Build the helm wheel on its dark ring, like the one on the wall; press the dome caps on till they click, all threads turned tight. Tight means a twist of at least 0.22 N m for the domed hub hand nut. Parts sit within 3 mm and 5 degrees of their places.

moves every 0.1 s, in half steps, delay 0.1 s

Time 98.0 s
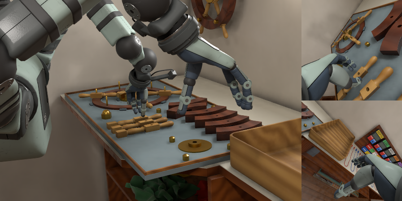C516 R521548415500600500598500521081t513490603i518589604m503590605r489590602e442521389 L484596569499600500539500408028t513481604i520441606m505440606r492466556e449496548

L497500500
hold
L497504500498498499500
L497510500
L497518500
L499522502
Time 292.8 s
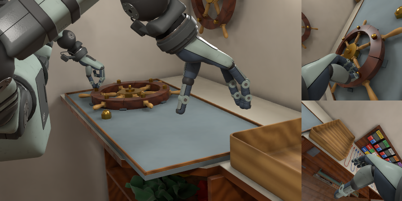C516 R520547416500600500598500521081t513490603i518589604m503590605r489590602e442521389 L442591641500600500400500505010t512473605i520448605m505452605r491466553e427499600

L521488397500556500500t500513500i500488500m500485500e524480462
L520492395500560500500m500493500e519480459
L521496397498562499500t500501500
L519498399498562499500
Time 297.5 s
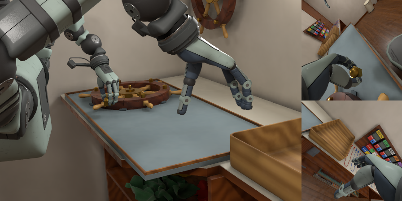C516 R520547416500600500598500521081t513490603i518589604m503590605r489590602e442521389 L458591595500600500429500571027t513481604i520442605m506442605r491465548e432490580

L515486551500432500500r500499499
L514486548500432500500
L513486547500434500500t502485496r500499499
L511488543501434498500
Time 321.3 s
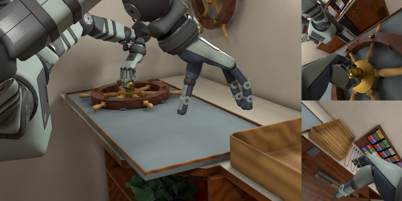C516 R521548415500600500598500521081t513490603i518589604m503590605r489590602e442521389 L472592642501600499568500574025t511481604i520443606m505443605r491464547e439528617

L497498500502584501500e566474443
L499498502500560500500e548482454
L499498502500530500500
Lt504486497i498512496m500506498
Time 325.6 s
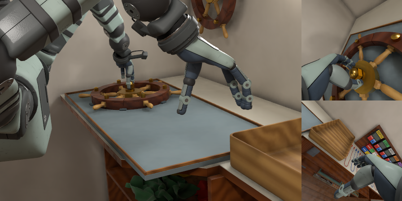C516 R521548416500600500598500521081t513490603i518589604m503590605r489590602e442521389 L472592643499600500495500400038t512486605i520436606m505435605r492466555e454499565

Lt500495500i500506500m500505500
Lt500500499i500506500m500505500
Li500506500m500505500
Li500506500m500505500
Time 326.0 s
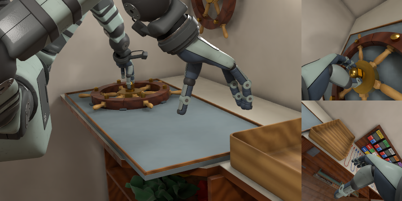C516 R521548415500600500598500521081t513490603i518589604m503590605r489590602e442521389 L472592643499600500495500400029t512484604i520442606m505441605r492466555e454499564

Li499501500m500505500
Lt501494499i499503499m500501499
Lt501488498i499505498m500503498r500500498
Lt501486498i499507498m500504498
Lt501488498r500500497
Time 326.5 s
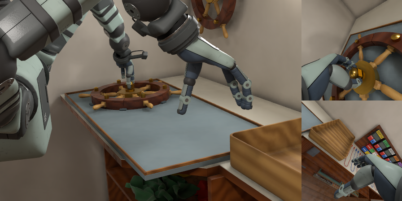C516 R521548416500600500598500521081t513490603i518589604m503590605r489590602e442521389 L472592643499600500495500400027t513482604i520444605m505443605r492466554e454499565

L496500502500504500500i499507498m500505498
L496498502500524500500r500500498
L497498500500550500500r500500498e477486525
L497500500498578499500
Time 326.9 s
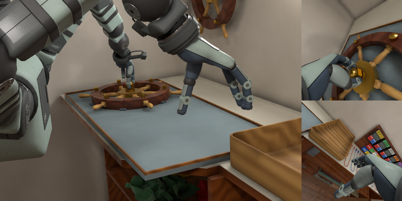C516 R521548415500600500598500521081t513490603i518589604m503590605r489590602e442521389 L472592643499600500484500401026t514482604i520444605m505443605r492466552e451497567

L497500500498598499500t499488498m500505499r500500498
L497500500498604499500t499486497i499508498m500506498r500500498
L499500502500606500500t499485497i499509498m500507498
L499500502500608500500t499484496r500499498
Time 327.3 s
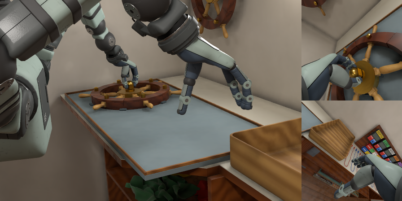C516 R521547416500600500598500521081t513490603i518589604m503590605r489590602e442521389 L472592642499600499425499434026t514481604i521444605m505443605r492466549e437494585

L499500502500608497500
L497500500498608499500
L497500500500606500500
L499500502500606500500r500499499
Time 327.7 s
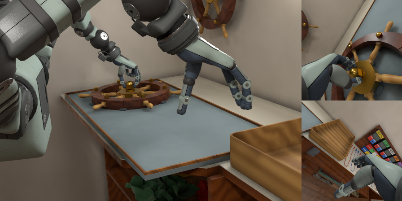C516 R521547416500600500598500521081t513490603i518589604m503590605r489590602e442521389 L472592642500600500400500505025t514481604i521444606m506443605r492465548e428501602

L499498502500606500500
L497500500498608499500
L498500499498608499500
L497500500500608500500
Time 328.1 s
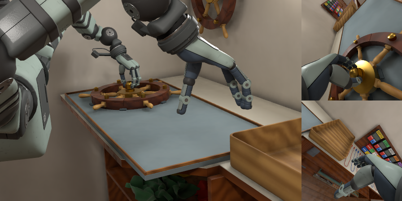C516 R521547416500600500598500521081t513490603i518589604m503590605r489590602e442521389 L472592642501600499431501573025t514482604i521445606m506443605r492464547e426517617

L497500503502606501500e493590549
L497500503503604500500
L497498500500606500500e532544508
L499498502500606500500e554518488
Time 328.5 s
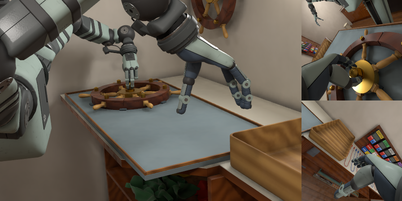C516 R521547416500600500598500521081t513490603i518589604m503590605r489590602e442521389 L472592642501600500501500600025t514481604i521444606m506443605r492464547e428531623

L499498502500606503500t498485496i498510497m499508497e567490470
L497498500502606501500e577474455
L498500499502604501500e579466443
L498498499502590501500e570474444
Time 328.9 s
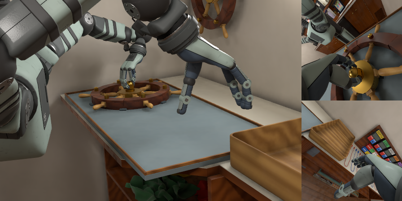C516 R521547416500600500598500521081t513490603i518589604m503590605r489590602e442521389 L472592642501600499569500572025t512481604i521444605m505442605r492464547e442527615

L498498499499570502500e557482451
L498498499499542502500
Lt499486497i498508498
Lt499485496
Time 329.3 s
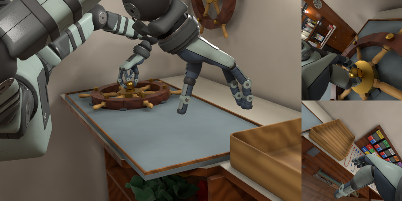C516 R521547416500600500598500521081t513490603i518589604m503590605r489590602e442521389 L472592643500600498593501537025t512481604i521444605m505443605r492464547e449524609

Li498509497
Lt499490498i499506499m500505499
L498500499t500497500i500502500m500502500
Lt500501500i500499500m500499500
hold
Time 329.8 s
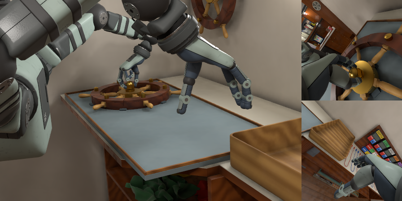C516 R521547416500600500598500521081t513490603i518589604m503590605r489590602e442521389 L472592642500600499593501537028t512483604i521443606m505441605r492464547e449524609

L498498499t500501500i500499500
Li500499500m500499500
L498496499501496498500t500503500i500497500m500497500
L498498499501474498500t500506500i499491499m500492500r500501502
L497498497500446500500t500505500i499490499m500494500r500502505
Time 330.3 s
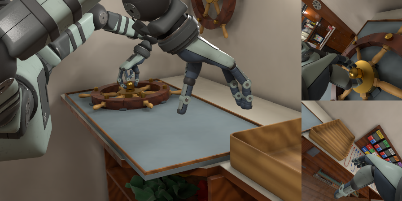C516 R521548416500600500598500521081t513490603i518589604m503590605r489590602e442521389 L472592642500600499590500544034t512485604i521439606m505438605r492464547e448524610

L496500499500418500500t500503500i499494500r500502506
L497500500500400500500m501499500r500501505
L498500499500392500500i500501500r500500504
L498498499500392500500
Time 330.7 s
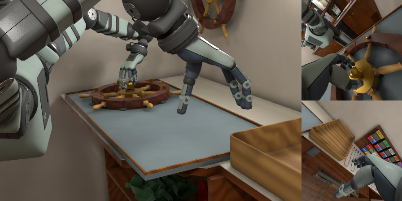C516 R521547416500600500598500521081t513490603i518589604m503590605r489590602e441521389 L472592642500600499543501590042t512488604i520433605m505434605r492466554e436524617

L498498499500390500500t500499500
L500498497500390500500r500500501
L500498497500392500500
L498498499501392498500
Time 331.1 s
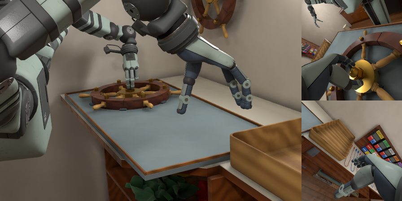C516 R521547416500600500598500521081t513490603i518589604m503590605r489590602e442521389 L472592642500600499466501594041t512488604i520434605m506434605r492466555e420518619

L499500502503390500500e441450474
L499498502502390501500e476440457
L500496500500390500500e510432441
L501496498501390498500e541430430
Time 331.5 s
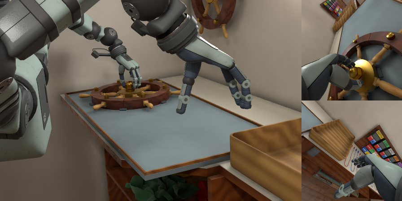C516 R521547416500600500598500521081t513490603i518589604m503590605r489590602e442521389 L472592642499600500409499541041t512487604i520434605m506434605r492466555e413505611

L500498500501390498500e569438417
L500498500501390498500e598452405
L500500500500390500500e610470396
L502500501500392500500
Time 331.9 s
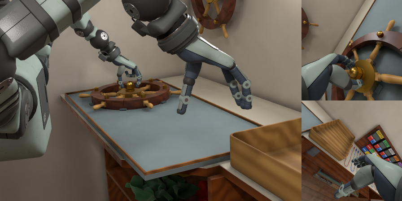C516 R521548416500600500598500521081t513490603i518589604m503590605r489590602e442521389 L472592642499600500407499463041t512487604i520434605m506434605r492466555e431495592

L500500500501390498500
L497498500501390498500e580506398
L496498502501390498500
L499498502500390500500
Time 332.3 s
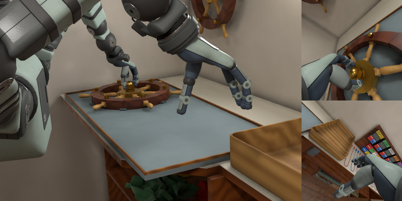C516 R521547416500600500598500521081t513490603i518589604m503590605r489590602e442521389 L472592642499600499461499408041t512487604i520434605m506434605r492466555e448495571

L500498503500390500500
L497500503501388498500e547534474
L497500503501388498500
L496500502500392500500
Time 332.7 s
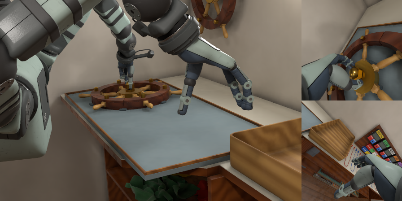C516 R521548415500600500598500521081t513490603i518589604m503590605r489590602e442521389 L472592643500600499538499408041t512487604i520434605m506434605r492466555e458502564

L497500500500406500500
L497500500500426500500
L497500500500458500500
hold
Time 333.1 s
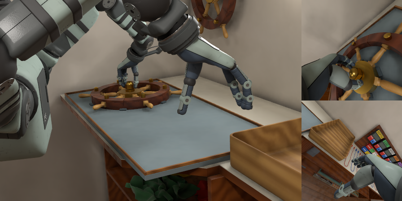C516 R521548416500600500598500521081t513490603i518589604m503590605r489590602e441521389 L472592643500600499580500440041t512487604i520434605m506434605r492466555e461507570

hold
hold
Lt500498500i500502500m500502500
Lt500495500i500505500m500505500
hold
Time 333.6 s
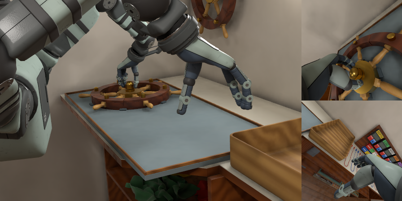C516 R521548416500600500598500521081t513490603i518589604m503590605r489590602e441521389 L472592643500600499580500440040t512487604i520435605m506435605r492466555e462507571

Lt500495500i500505500m500505500
Lt500496500i500504500m500505500
Lt500501500i500504500m500505500
Li500504500m500505500
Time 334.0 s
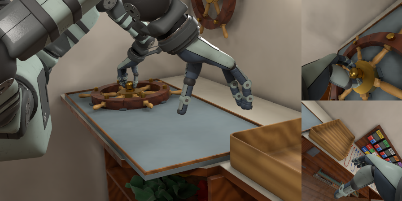C516 R521548415500600500598500521081t513490603i518589604m503590605r489590602e441521389 L472592643500600499580500440030t512483605i520441605m506441605r492466555e462507571

Li500504500m500499500
Lt500498500i499500500m500501500
Lt502481496i499506498m499508497r500500499
Lt503469490i498512496m499515494r500500497
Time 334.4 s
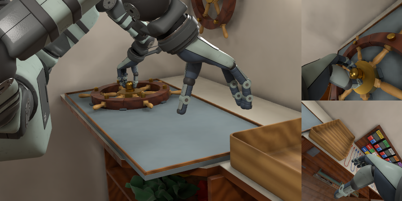C516 R521548416500600500598500521081t513490603i518589604m503590605r489590602e442521389 L472592643500600499580500440028t512483605i520443605m505442605r492466555e461507571

Lt503473491m499513494
L496500502500504500500t503471490i498514496m500514494
L496498502500526500500m500514494r500500498
L497498503500554500500t504470489i499515495r500500498
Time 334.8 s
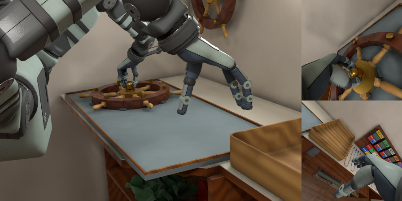C516 R521548416500600500598500521081t513490603i518589604m503590605r489590602e441521389 L472592643499600499575500434025t512481604i519443605m505443605r492466552e461507569

L497500503500580500500t504468487i499516494m499515493r500500498
L499500502500600500500t504466485i498517494m499516493r500500498
L499500502498608499500t504462482i497518493m499518491r500500498
L500500503498610499500t504461481i497520492m500519491r500499498
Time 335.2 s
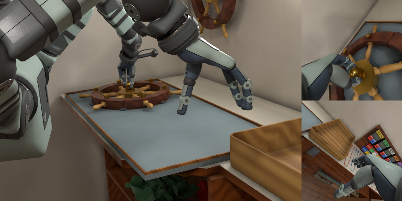C516 R521548415500600500598500521081t513490603i518589604m503590605r489590602e442521389 L472592642499600499519499402024t513480604i520443605m504444605r492466550e456500565

L500500503498610499500r500499498e450466539
L500500503501610498500
L502500501501610498500r500499499
L502500501500610500500
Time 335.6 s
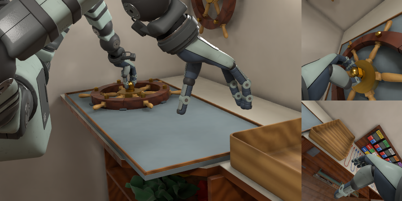C516 R521547416500600500598500521081t513490603i518589604m503590605r489590602e442521389 L472592643500600500444500417024t511480604i521444605m506444605r492465548e443494577

L503500500500610500500e439508595
L501500498500612500500e461526587
L501500498500612500500
L500500497500612500500
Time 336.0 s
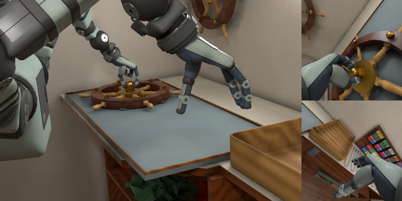C516 R521547416500600500598500521081t513490603i518589604m503590605r489590602e442521389 L472592643500600500402500482024t510480604i521444605m506444605r492464548e432498595

L500498497500610500500t508462481r500499499
L500498497500610500500
L499500494499610502500
L499500494499610502500
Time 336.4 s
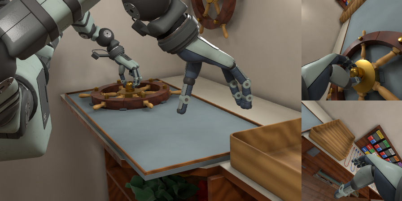C516 R521547416500600500598500521081t513490603i518589604m503590605r489590602e442521389 L473592642500600500418500558024t511480604i521444605m506444605r492463547e428510611

L497500495500610500500e484596572
L495500496500606500500e481590557
L496498499500590500500
L496498499499572502500
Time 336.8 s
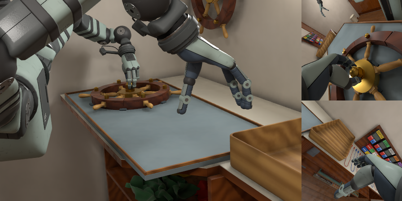C516 R521547416500600500598500521081t513490603i518589604m503590605r489590602e442521389 L473592642501600499480501598024t512480604i521443605m506444605r492463547e425528623

L496498499500552500500
L496498499500540500500
L496498499502542501500
L496498499500548503500e532502490
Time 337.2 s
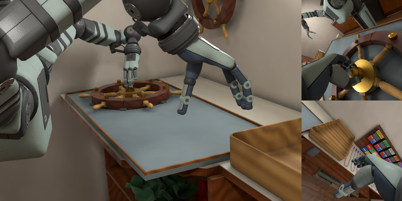C516 R521548416500600500598500521081t513490603i518589604m503590605r489590602e441521389 L473592642501600499515501599024t511479604i521443605m506443605r492463547e428533624

L494498501500552503500t508463482i496521492e537492484
L494498501502554501500e538486480
L494498501502554501500e540484476
L494498501502554501500e542484475
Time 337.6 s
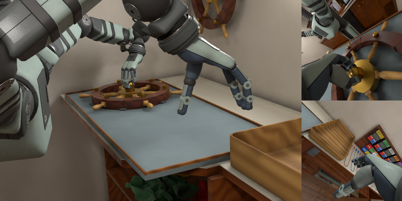C516 R521548415500600500598500521081t513490603i518589604m503590605r489590602e441521389 L472592642501600499551501586024t512479604i520443605m506444605r492463547e435531620

L494498501502554501500e542482472
L494498501502554501500e541482469
L495498503502552501500e542482465
L495498503502552501500e545482462
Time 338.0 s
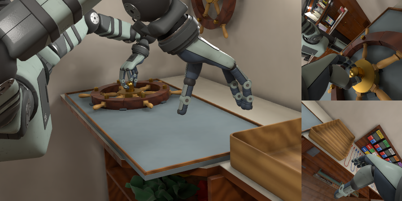C516 R521548415500600500598500521081t513490603i518589604m503590605r489590602e441521389 L472592642501600498580500560024t512479604i520443605m506444605r492463547e443527614

L495498503502544501500
L495498503502534501500e530492473
L495498503502520501500
hold
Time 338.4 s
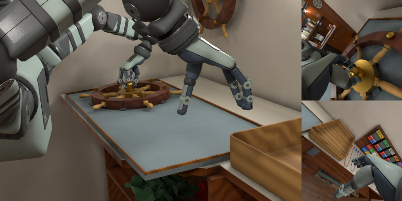C516 R521548415500600500598500521081t513490603i518589604m503590605r489590602e441521389 L472592642500600498593501537024t512480604i520443605m506444605r492463547e449525609

hold
L495500503t505471489i498517494m499515493
Lt502489498i499506499m500505499
Lt500501500i500499500m500499500
hold
L497498503i500499500m500499500
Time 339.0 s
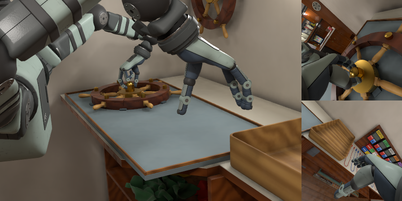C516 R521548415500600500598500521081t513490603i518589604m503590605r489590602e442521389 L472592642500600498593501536027t512482604i520442605m505443605r492463547e449525609

L497498500501494498500t501500500i500499500m500499500
L497498500501474498500t501502500i500497500m500498500
L497498500500448500500t501506500i500493500m501494500r500501502
L498500499500422500500t501507500i500492500m500491499r500502505
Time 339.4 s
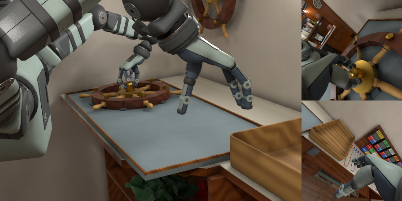C516 R521548416500600500598500521081t513490603i518589604m503590605r489590602e442521389 L472592642500600499588500548032t512484604i520440605m505440606r492463547e446525612

L497500497500404500500t501505500i500495500m500494499r500502506
L497498497502396501500t500501500m500498500r500502506
L498498499502394501500r500501504
L500498497501394498500
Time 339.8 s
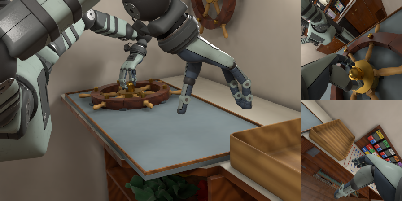C516 R521547416500600500598500521081t513490603i518589604m503590605r489590602e442521389 L472592642500600499537501593043t513489604i520433605m505433605r492466553e433523618

L500498497501394498500t500499500
L498498499500394500500r500500501
L500498500500394500500
L500500500500396500500
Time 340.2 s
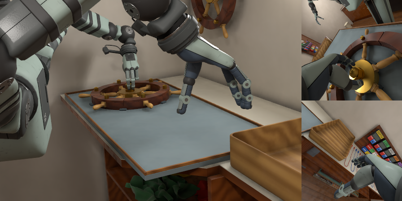C516 R521547416500600500598500521081t513490603i518589604m503590605r489590602e442521389 L472592642500600499462500592042t513488604i520433605m506434605r492466555e417516619

L500498500500396500500e463446466
L498498499501394498500e495434449
L500496500501394498500e521430437
L500498500500394500500e546436426
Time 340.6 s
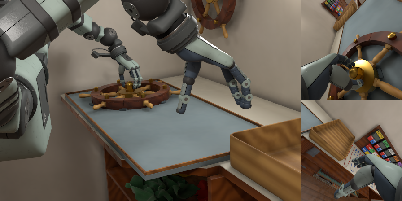C516 R521547416500600500598500521081t513490603i518589604m503590605r489590602e442521389 L472593642500600500408500540042t513488604i520433605m506434605r492466555e414504609

L500498500500394500500e579446415
L500500500500394500500e609458401
L502498501501394498500e617476394
L502500501501394498500
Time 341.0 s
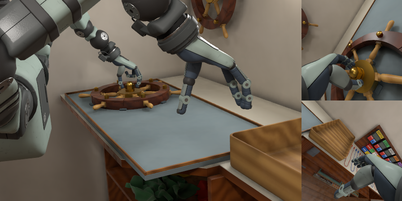C516 R521547416500600500598500521081t513490603i518589604m503590605r489590602e442521389 L472592642499600499406499465042t513488604i520433605m506434605r492466555e433495590

L499500502500394500500
L496498502500394500500
L496498502500396500500e578526406
L499498502501410498500
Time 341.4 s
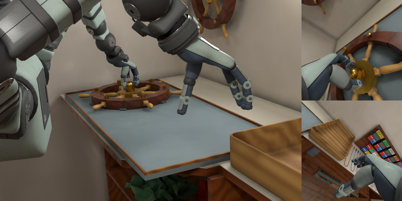C516 R521547416500600500598500521081t513490603i518589604m503590605r489590602e442521389 L472592642499600499456499410042t513488604i520433605m506434605r492466555e449496570

L502498501503430500500
L499500502500458500500
hold
hold
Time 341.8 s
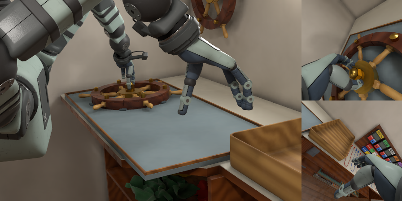C516 R521548415500600500598500521081t513490603i518589604m503590605r489590602e442521389 L472592642499600499498499400042t513488604i520433605m506434605r492466555e455500564

hold
Lt500498500i500502500m500502500
Lt500495500i500505500m500505500
Lm500505500
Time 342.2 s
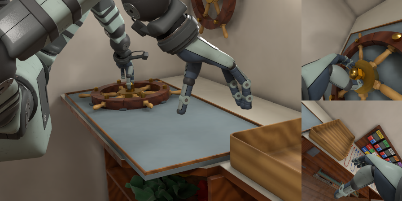C516 R521548416500600500598500521081t513490603i518589604m503590605r489590602e442521389 L472592643499600499498499400040t513487604i520434605m506435605r492466555e455500564

Lt500496500i500505500m500505500
Lt500496500i500505500m500505500
Li500505500m500505500
Lt500501500i500505500m500506500
